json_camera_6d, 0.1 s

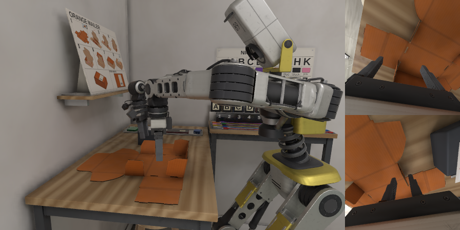R -126 88 953, 13 98 14, 28 -17 94, 32. L -46 120 720, 1 98 21, -10 -20 97, 100. Base. Camera 349, 1 -98 -18
{"right": {"position": [-0.126, 0.088, 0.953], "rotation": [-0.950, 0.086, 0.299, 0.282, -0.168, 0.945], "gripper": 0.032}, "left": {"position": [-0.046, 0.120, 0.720], "rotation": [-0.995, 0.032, -0.096, -0.101, -0.205, 0.974], "gripper": 0.100}, "base": [0.000, 0.000, 0.000]}

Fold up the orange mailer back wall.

{"right": {"position": [-0.127, 0.110, 0.950], "rotation": [-0.984, 0.108, 0.141, 0.120, -0.181, 0.976], "gripper": 0.032}, "left": {"position": [-0.031, 0.137, 0.728], "rotation": [-0.996, -0.022, 0.088, 0.091, -0.188, 0.978], "gripper": 0.100}, "base": [0.000, 0.000, 0.000]}
